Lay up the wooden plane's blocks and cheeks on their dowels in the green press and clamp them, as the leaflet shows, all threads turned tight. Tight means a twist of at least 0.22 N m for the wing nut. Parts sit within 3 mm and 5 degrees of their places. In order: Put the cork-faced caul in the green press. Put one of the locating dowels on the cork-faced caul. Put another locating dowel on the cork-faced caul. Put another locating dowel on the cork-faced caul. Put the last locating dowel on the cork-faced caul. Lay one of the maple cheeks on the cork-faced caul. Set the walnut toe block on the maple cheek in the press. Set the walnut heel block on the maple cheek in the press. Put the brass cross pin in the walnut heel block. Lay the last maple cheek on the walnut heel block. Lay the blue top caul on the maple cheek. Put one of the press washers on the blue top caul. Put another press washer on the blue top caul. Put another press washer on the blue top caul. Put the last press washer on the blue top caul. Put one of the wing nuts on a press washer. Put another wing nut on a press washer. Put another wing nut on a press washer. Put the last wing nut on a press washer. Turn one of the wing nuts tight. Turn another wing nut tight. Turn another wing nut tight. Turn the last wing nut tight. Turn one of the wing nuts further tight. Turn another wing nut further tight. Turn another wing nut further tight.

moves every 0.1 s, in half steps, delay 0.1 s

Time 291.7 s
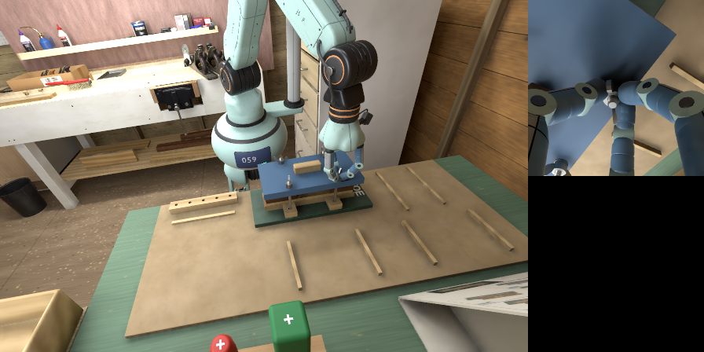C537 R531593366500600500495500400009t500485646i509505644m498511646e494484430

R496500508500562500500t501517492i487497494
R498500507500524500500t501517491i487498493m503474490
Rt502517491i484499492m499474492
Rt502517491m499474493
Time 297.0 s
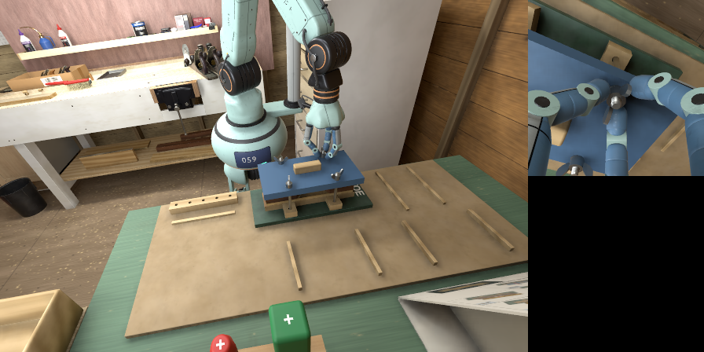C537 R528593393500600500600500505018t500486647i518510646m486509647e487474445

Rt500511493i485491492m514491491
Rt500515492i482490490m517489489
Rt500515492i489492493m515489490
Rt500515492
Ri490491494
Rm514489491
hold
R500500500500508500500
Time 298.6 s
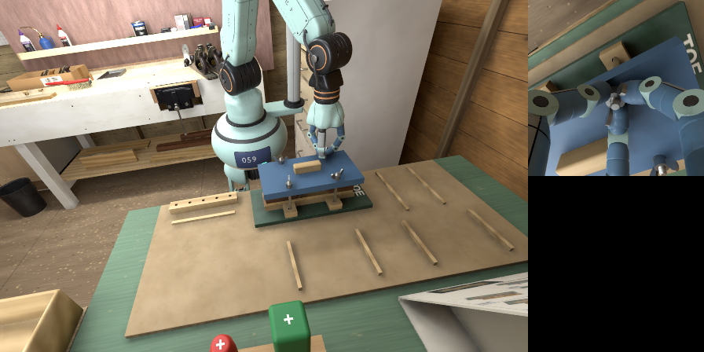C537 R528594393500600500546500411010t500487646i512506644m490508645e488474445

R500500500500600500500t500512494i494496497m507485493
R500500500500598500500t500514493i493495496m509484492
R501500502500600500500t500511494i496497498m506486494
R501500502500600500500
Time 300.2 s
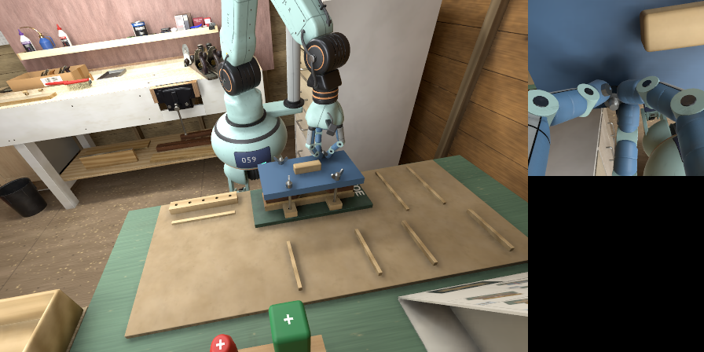C537 R527593393501600500414501551009t500486646i511504644m499513643e487474445

R504500502501484502500t500509496i496500498m502490497
R504500502501466502500t500501500i499500500m500499500
R504500502501460502500t500498500i502501500m498501500
R502500503501458502500t500495500i503501500m496501500
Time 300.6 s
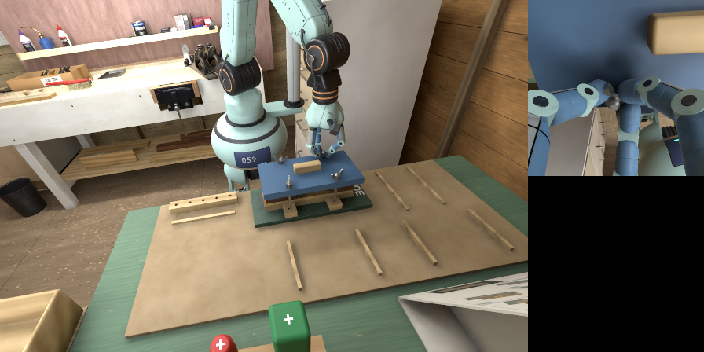C537 R528593392501600500409501541011t500486646i512504644m499514643e487474445

R501500502500458500500t500488499i510505500m487504501
R500500500500460500500t500488500i512508501m481503503
R500500500500476500500t500493500m480503503
R500500500500492500500i503504502m488497503
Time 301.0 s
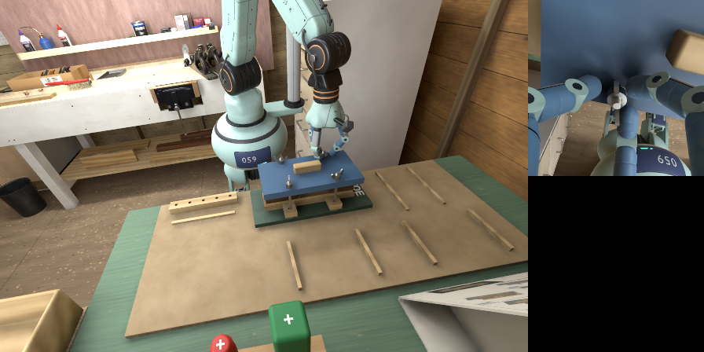C537 R528593393500600500400500509033t500474646i522511645m485518644e487474445

Rm495496501
Rm499496501
hold
hold
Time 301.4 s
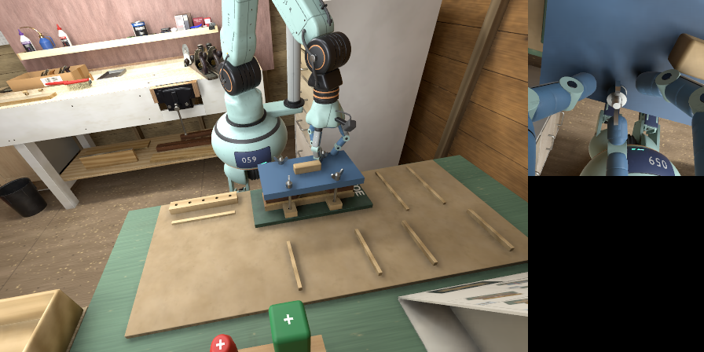C537 R528593393500600500400500507037t500474646i523513647m477514647e487474445

hold
R500478500
R499456498500496500500i499500500m501499500
R494444492500476500500t500504499i495497498m506497498
R485446484500450500500t500508498i489494496m511494496
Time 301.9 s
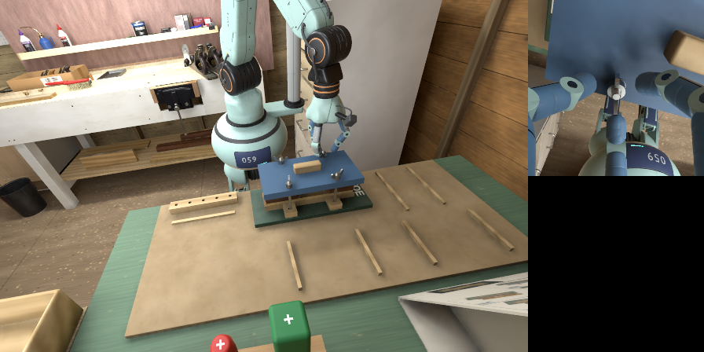C537 R528587392501600500400501504036t500474646i522513647m477513647e485472449

R478466474500428500500t500511496i486492494m514492494
R475488471500414500500t500498501i503502501m497501501
R474500470500408500500i508505503
R471502469500404500500m491505504
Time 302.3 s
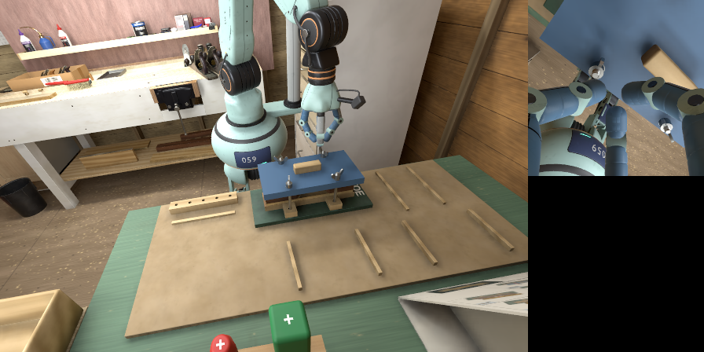C537 R523581387501600500413501450020t500480645i515509644m485509644e483472449

R471500469498404501500
R471498469498404501500
R471498469500404500500
R471500469500404500500
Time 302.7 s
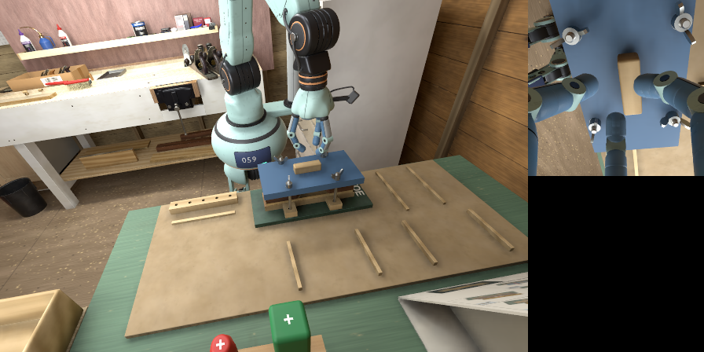C537 R516581381500600500467500406033t500475646i521513646m479512647e482473446

R473500468498406501500
R473500468498404501500
R473500468500404500500
R472500471500404500500
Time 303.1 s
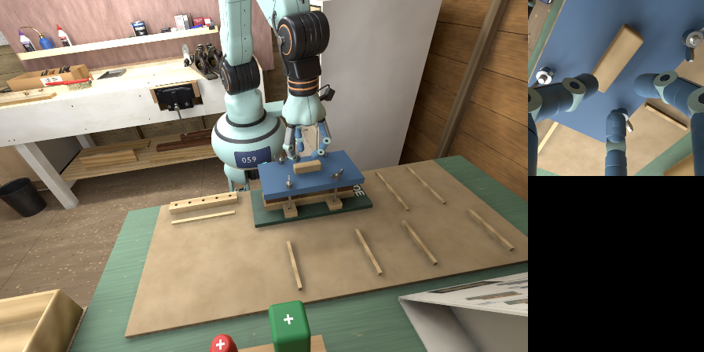C537 R510581374500600500537500407033t500475646i522513646m479512647e481475442

R472502471500406500500
R471502469498406501500
R475506471498414501500
R479514476500424500500
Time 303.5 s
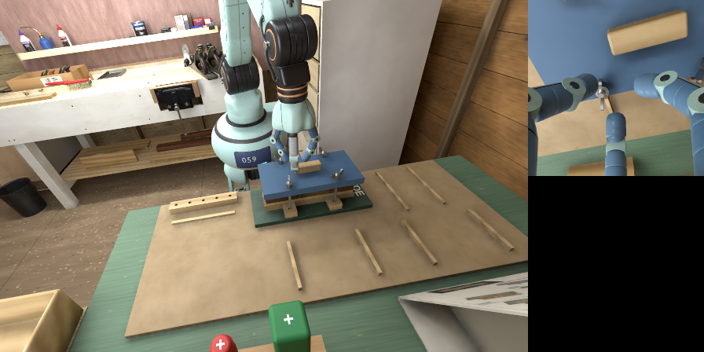C537 R504581367500600500588500453033t500475646i522513646m479512647e481476438

R484524482500444500500
R487530487498462501500
R494522495498480501500
hold
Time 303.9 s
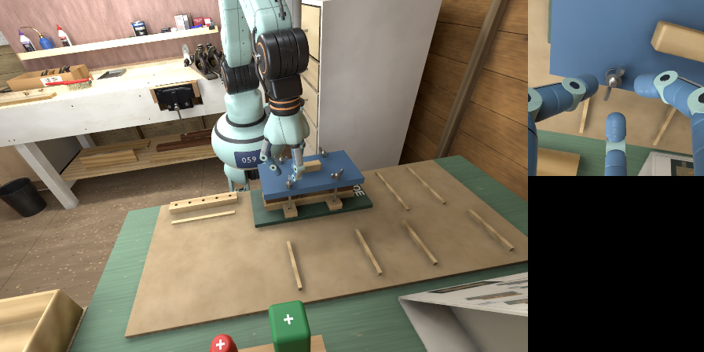C537 R501586363500600500599500489033t500475646i522513646m479512647e481478435

hold
hold
R502514499
R502528499500502500500
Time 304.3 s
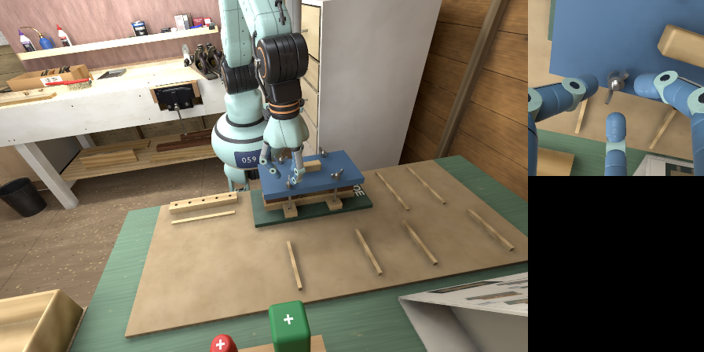C537 R501587363500600500600500490033t500475646i522513646m479512647e481479434

R502532499
R500528500
R500518500
R500506500
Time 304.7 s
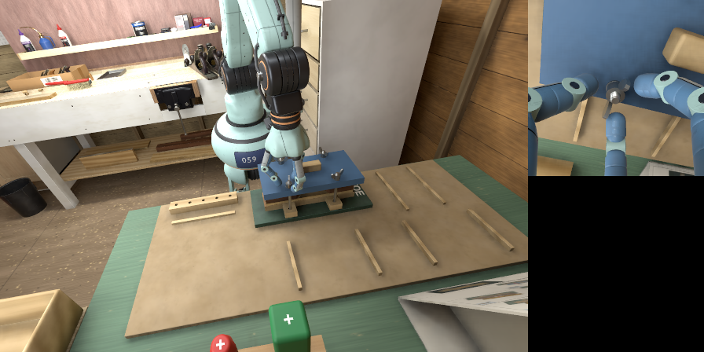C537 R501593363500600500599500489033t500475646i522513646m479512647e482480431

hold
Rt500504500i497498500m504497500
hold
Rt500505500m505497500
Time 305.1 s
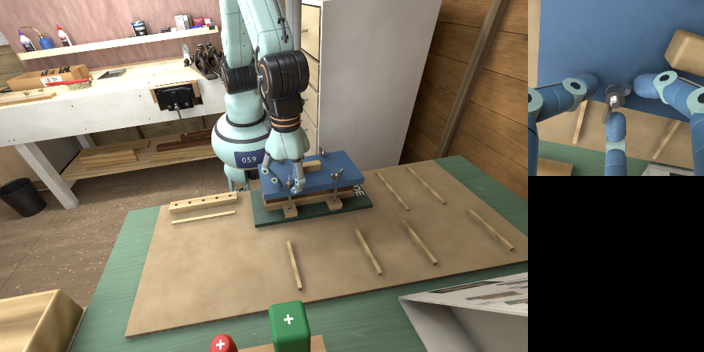C537 R501593363500600500599500489028t500478646i520512646m481511647e482480431

Rt500504500i497498500m505498500
Rt500504500i497498500m505498500
Rt500504501i497498501m505497500
Rt500504500i497498500m505497499
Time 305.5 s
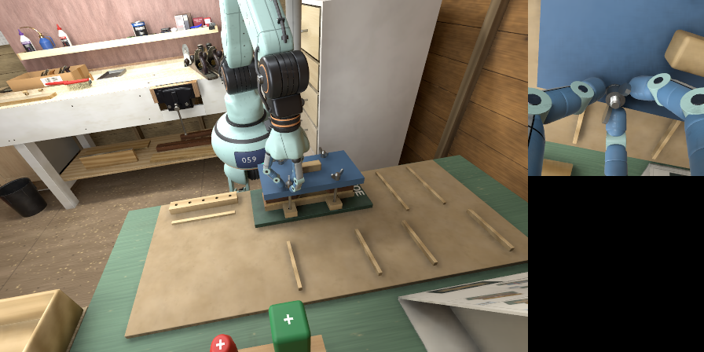C537 R501593363500600500599500489019t500483647i517510646m486508647e482480431

Rt500505500i496498500m500500499
Rt500501500i495497500
hold
Ri495497500
Ri495497499
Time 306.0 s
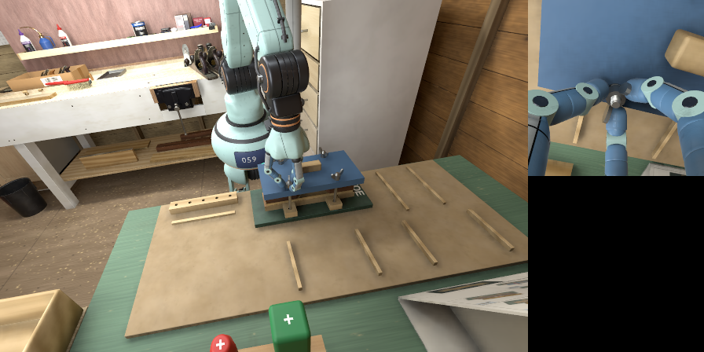C537 R501593363500600500599500489015t500484647i512507647m486509646e482480431

Ri495496499
Rt500507497i493495496m506496497
Rt500513494i487491491m513492493
Rt500517491i481488487m517490489
Rm515491490
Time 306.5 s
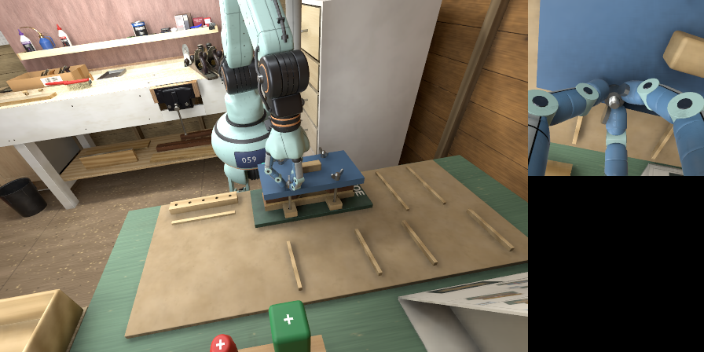C537 R501593363500600500599500489010t500486646i510507646m489507645e482480431

Rm515491491
Rm514491491
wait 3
R499500498500542500500
R499500498500584500500
R499500498500598500500
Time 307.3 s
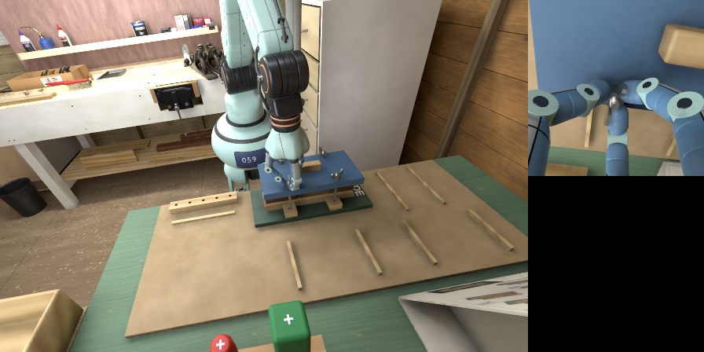C537 R501593363500600500592500460009t500487646i511505646m490509645e482480431

R499500498500600500500m512488492
R499500498500602500500
R499500498500600500500i481491488m512487491
R499500498500600500500
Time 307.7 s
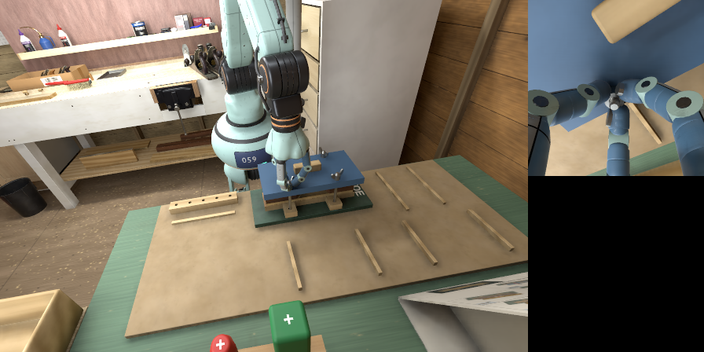C537 R501593363500600500549500413009t500487646i511504646m490509645e482480431

R498500501500600500500
R498500501500600500500i481492488m512486491
R498500501500598500500
R498500501500598500500
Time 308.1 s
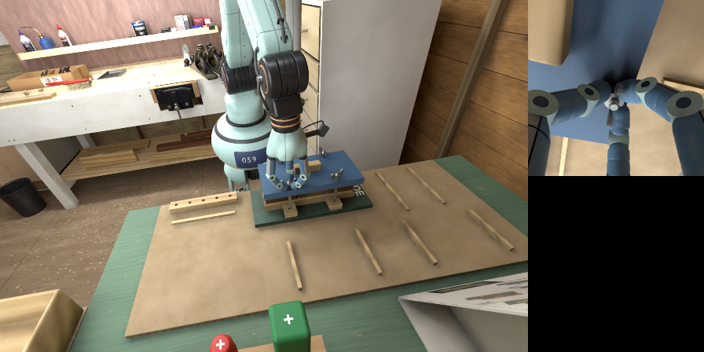C537 R501593363500600500467500406009t500487646i510504646m490509645e482480431

R498500501500600500500i481493489m511484491
R500500503500600500500
R500500503500600500500i481494489m509482491
R500500503501600502500m508481491
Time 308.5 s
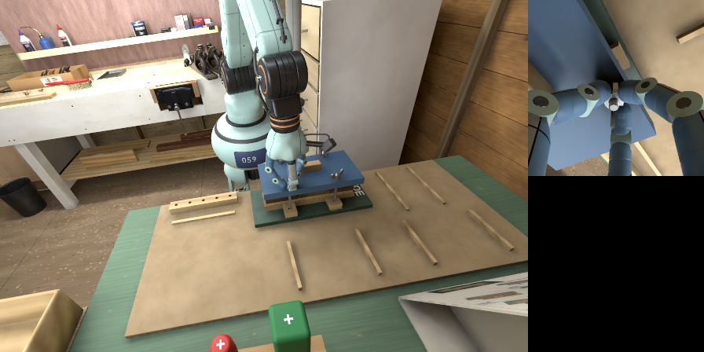C537 R501593363500600500412500453009t500487646i510505646m492511645e481480431

R502500503501600502500
R502500503500600500500m507479491
R502500503500602500500
R502500503500600500500t501515492m504479492
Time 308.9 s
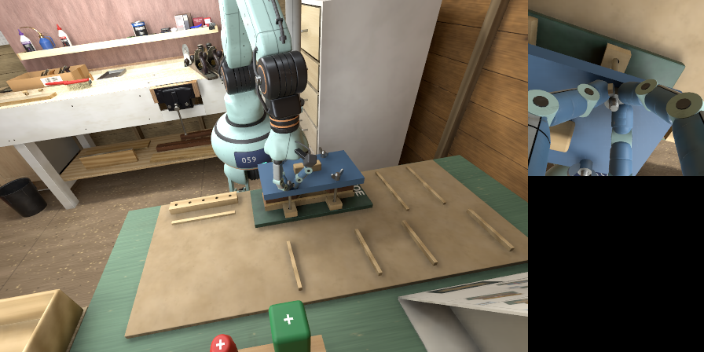C537 R500593363500600500403500525007t500487646i508504645m495511644e481480431

R504500505500594500500t501514492i484496490
R505500504501560502500
R507500502501524502500
Rt501516492i481498490m497476494
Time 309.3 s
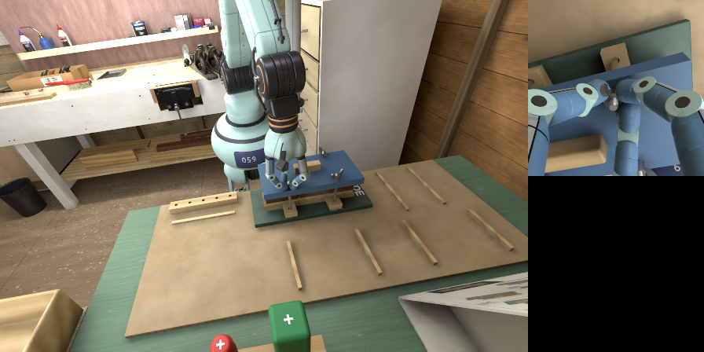C537 R500594363501600500423501564010t500486646i510503645m500514642e481480431

Rt501516493
R506498501501500502500t501512495i485499493m498482497
R506498501501484502500t500504498i495500498m501496499
R506500501501468502500t500499500i501500500m499500500
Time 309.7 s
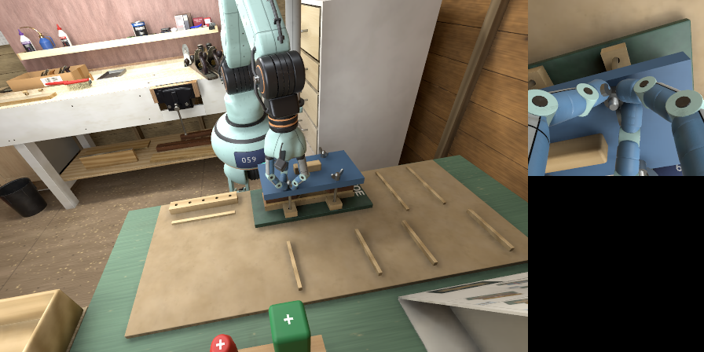C537 R501593363501600499420501559011t500486646i511503646m500515642e481480432

R506500501501458502500t500496500i503501500m497501500
R504500502501456502500t500494500i504502500m496501500
R503500500501454502500t500488500i512508500m483502503
R502500499500458500500t500492500i513509500m479500504
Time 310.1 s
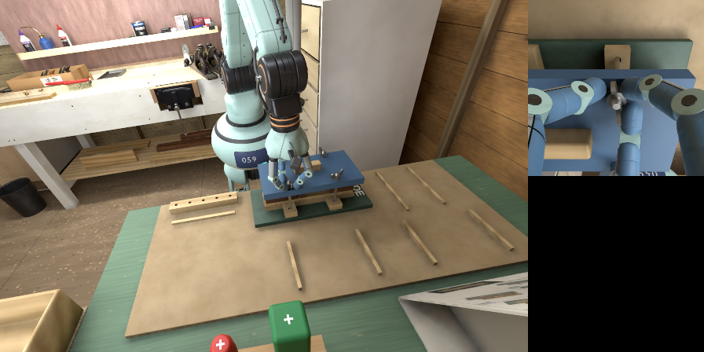C537 R501593363500600500405500531021t500479646i516507646m494517643e482480431

R500500500500474500500t500495500i509508500m484498503
Ri503503500m491500502
R500500500500498500500i499500500m494497501
Rm496497500
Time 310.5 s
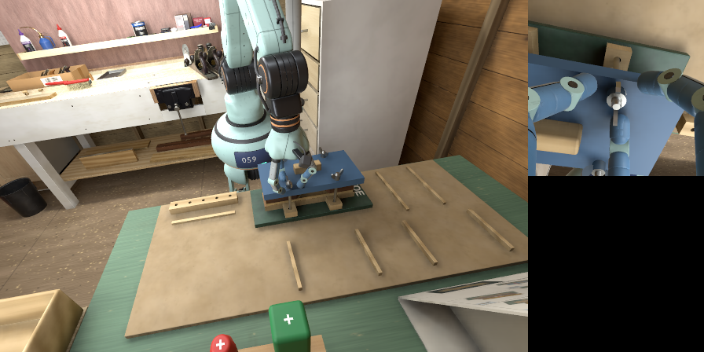C537 R501593363500600500402500519038t500474646i524514646m478516646e482480431

Rm498497500
Rm499498500
R500498500t500496500i503502500m498501500
R500482500
R501466502t500493500i505504500m495504500
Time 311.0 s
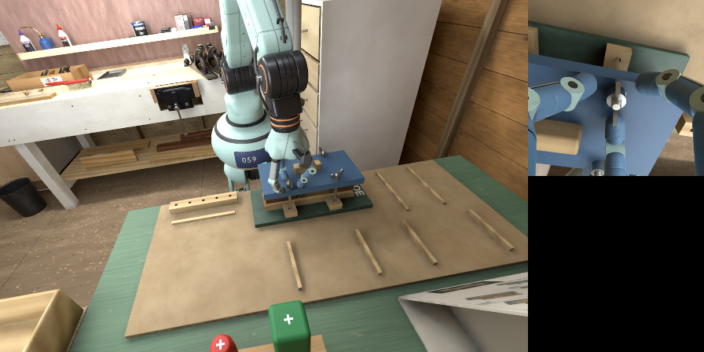C537 R501593363500600500402500519040t500472646i524514646m475514646e481480432

R501454507t500483500i514509500m486509500
R498446514t500477500i520512500m481512500
R496432521t500482500
R496420528
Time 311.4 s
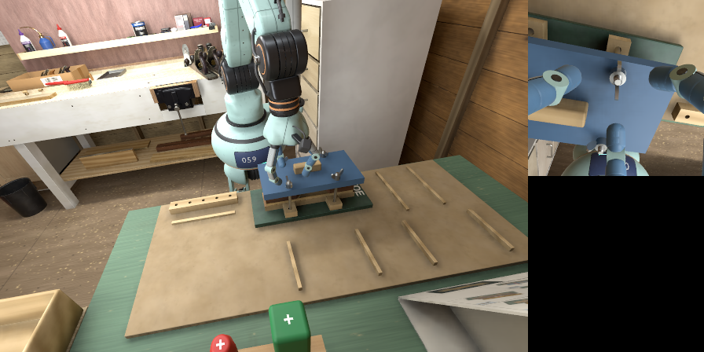C537 R501582365500600500402500519076t500452647i540523647m461523647e479475440

R496418531i504502500m496502500
R496424528
R497440522
R498458517
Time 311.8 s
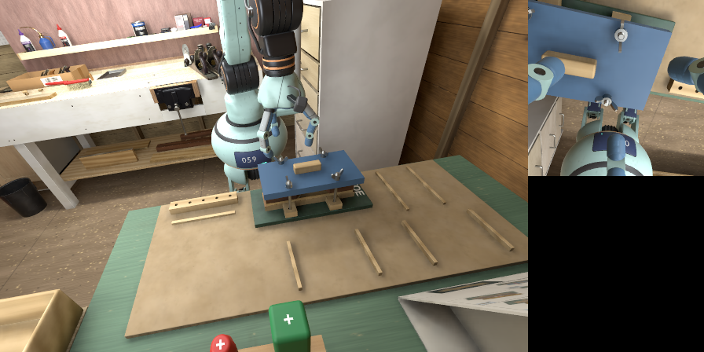C537 R500567371500600499402500519089t500447647i546527646m455526647e477472448

R499480508
hold
hold
hold
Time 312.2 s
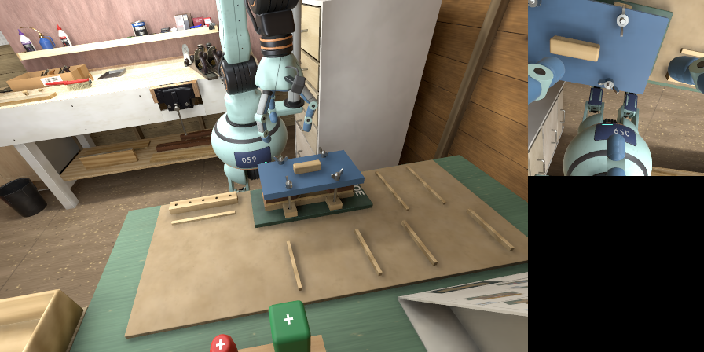C537 R500561373500600500402500519089t500447647i546527646m455526647e476470452

R500500500
hold
hold
hold
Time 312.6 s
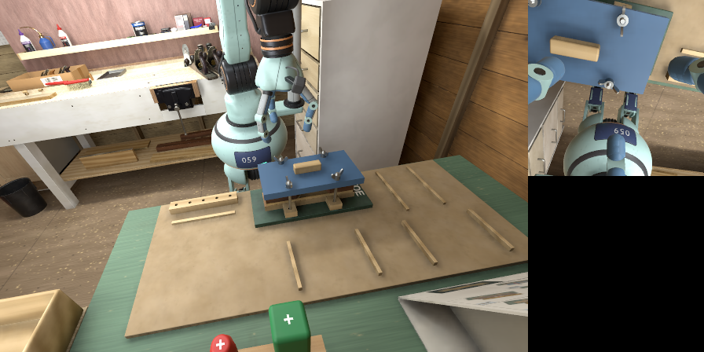C537 R500561373500600500402500519089t500447647i546527646m455526647e476470452

hold
hold
hold
hold
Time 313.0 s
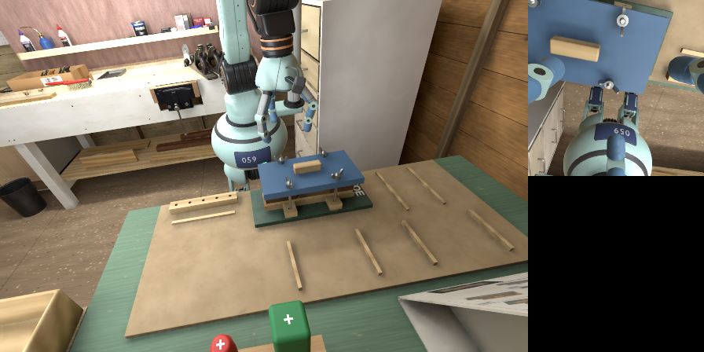C537 R500561373500600500402500519089t500447647i546527646m455526647e476470452

done
